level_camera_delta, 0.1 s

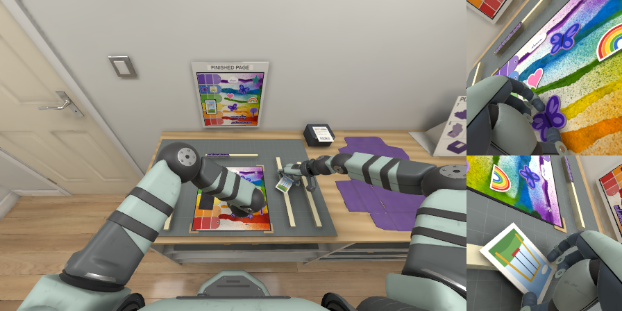R 244 651 400, 2 100 -2, -78 3 63, 30, tips 13 10 92, 13 68 91, 5 37 53, -8 36 47. L 3 673 310, 1 100 0, 35 0 -94, 15, tips 14 -20 91, 14 -58 91, 5 -38 53, -8 -36 47. Base. Head 0 50. Camera 682, 0 76 64, 100 0 0

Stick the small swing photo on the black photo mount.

R499500500500500500485t500510498i501490497m500500500r500499501 L501502500500500500485t501490497i502509497m500500500r500500500 B500500500
